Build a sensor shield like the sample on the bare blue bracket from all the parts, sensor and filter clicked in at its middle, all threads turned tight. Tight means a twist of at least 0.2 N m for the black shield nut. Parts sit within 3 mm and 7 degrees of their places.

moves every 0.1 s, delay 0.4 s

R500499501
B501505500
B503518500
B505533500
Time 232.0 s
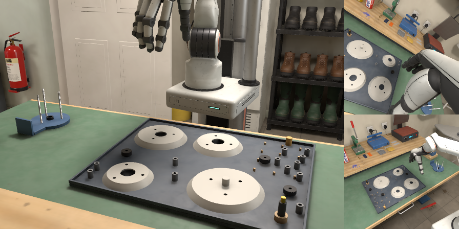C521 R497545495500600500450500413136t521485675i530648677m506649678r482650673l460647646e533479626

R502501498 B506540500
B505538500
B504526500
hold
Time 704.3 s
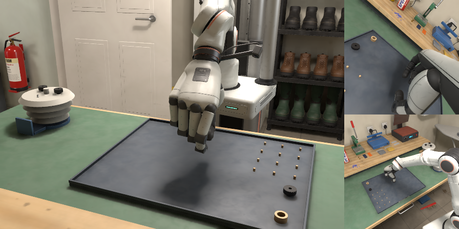C521 R521598436500600501471501404024t523535654i524598656m509562605r486557593l469555585e539484557

R541506472
R536504475
R527504482499499500500
R516502490
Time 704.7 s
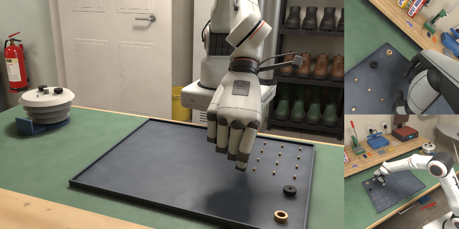C521 R540601422499600502472501404024t523535654i524598656m509562605r486557593l469555585e545491546

R506500496
R501498500
hold
hold
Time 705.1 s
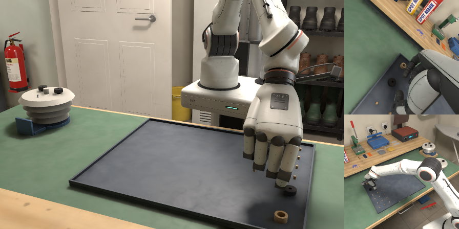C521 R554604412499600502473502404024t523535654i524598656m509562605r486557593l469555585e550497539

hold
hold
R498498502
hold
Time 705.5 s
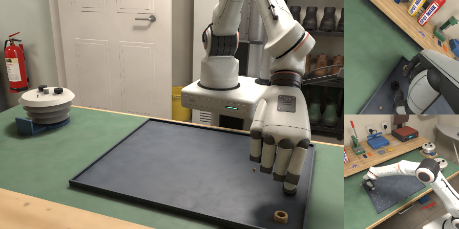C521 R555604411500600501473501404024t523535654i524598656m509562605r486557593l469555585e550497539

hold
R499499501
hold
R500500501t501506500i500497500
R502506500t501508500i501495500
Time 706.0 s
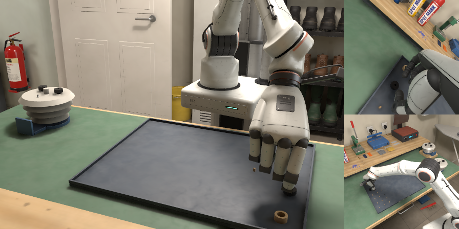C521 R555604411500600501473501404024t523535654i524598656m509562605r486557593l469555585e550497539

R504513500
R504517500t500502500i500495500
R502515501i500495500
R501507501i500495500
Rt500502500i501495500
Rt500503500i500495500
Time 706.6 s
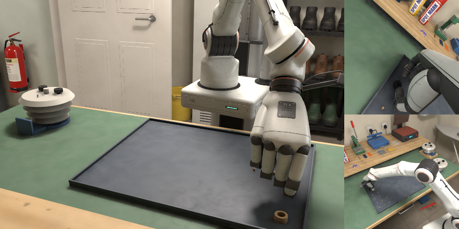C521 R556609411500600501473501404014t524542654i524593656m509562605r486557593l469555585e550499537

R499499502t500504500i500495500
Rt500504500i500495500
Rt500500499i500498498l501500499
Rt501502498i501496497m500500496r500501496l501501497
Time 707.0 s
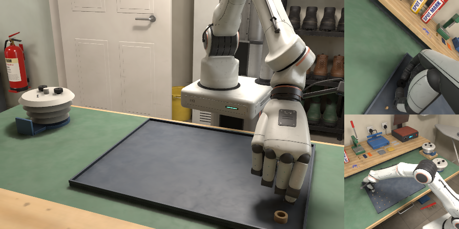C521 R556611411500600501473501404010t524543655i525588657m509562605r486557593l469555585e551499536

Rt501503498r500500496l501501496
Rt501505499i501496499m500500495r500500496l501501496
Rm500500495r500500496l501501496
Rr499500496
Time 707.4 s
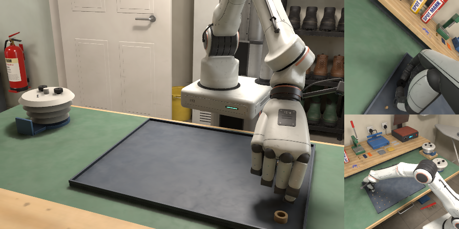C521 R556611411500600501473501404009t524543654i525586656m509562604r486557593l470555584e551499536

Ri501495498m500500496r499501496l500501497
Rm500500496r500501496l500501497
hold
Rm500500496r500501496l500501497
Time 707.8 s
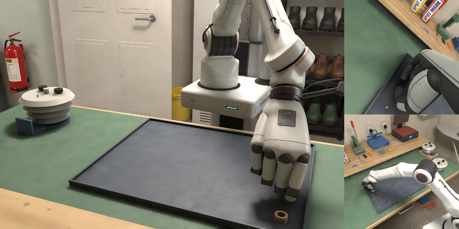C521 R556611411500600501473501404008t525544654i526586657m509562598r486557587l470557579e551499536

R499497501500501500500m500501496l500501497
R494489504500503500500
R487481509500505500500m500501497r499502498l500501498
R473481518499510500500
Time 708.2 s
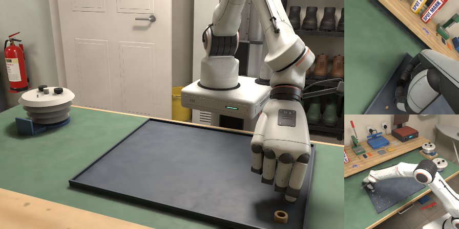C521 R556611411500600501473501404008t525544655i526585657m509562593r486558583l470558575e551499536

R461488525500515500500
R455493528500518500500
R453493529501519500500
R453493530501518500500
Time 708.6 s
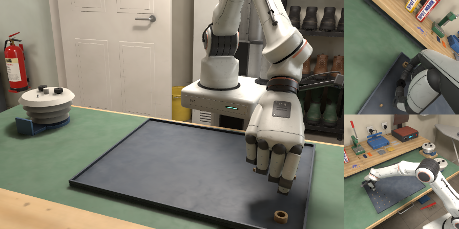C521 R550605415500600500465500406008t525544655i526585657m509563589r486560580l469560572e549495540

R453492530501518501500
R453493530501519501500
R453493530501519501500
R453493530501518501500
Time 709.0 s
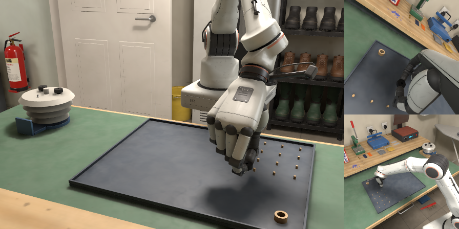C521 R531602427501600500441501419008t525544655i526585657m509563589r486560580l469560572e544489548

R454492529501518501500
R453493529502519501500
R453493530502519501500
R454493530501519501500
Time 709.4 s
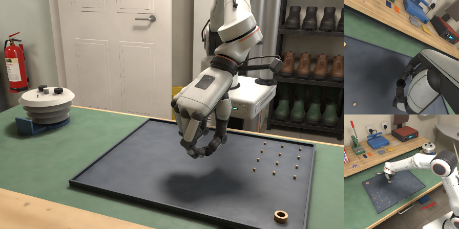C521 R511600439501600499421500438008t525544655i526585657m509563589r486560580l469560572e540485555

R453492530501519501500
R453493530501519501500
R453493530501518501500
R453493530501518501500
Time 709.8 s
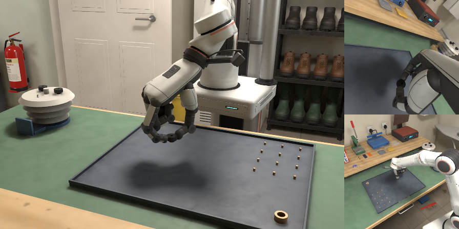C521 R491597451501600500407501462008t525544655i526585657m509563589r486560580l469560572e536483559

R453492529501519501500
R453493529501519501500
R454493529501518501500
R454493530501518501500
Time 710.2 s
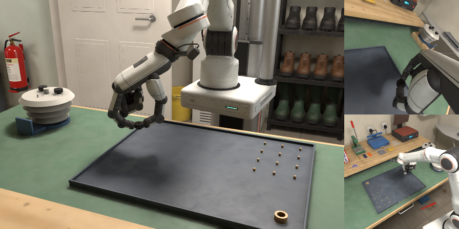C521 R471594464501600500401501489008t525544655i526585657m509563589r486560580l469560572e532483561

R453493531501519501500
R454493529501519501500
R453493529501519501500
R453493530501519501500
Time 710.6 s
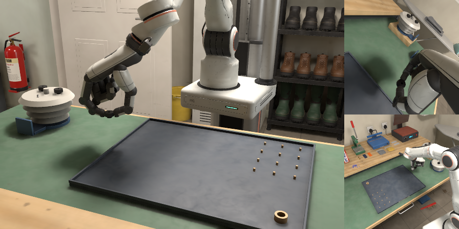C521 R451591476501600500401501517008t525544655i526585657m509563589r486560580l469560572e525484561

R453493530501519501500
R454493529501518501500
R454493529501518501500
R455493529500518500500
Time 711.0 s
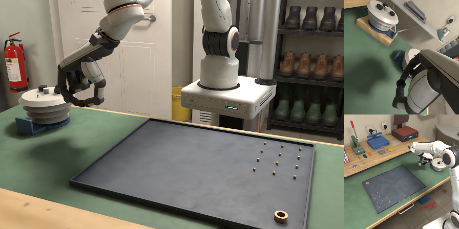C521 R430588489501600500410501544008t525544655i526585657m509563589r486560580l469560572e517487559

R457493527500517500500
R466495522501513501500
R476496516501510501500
R488497509
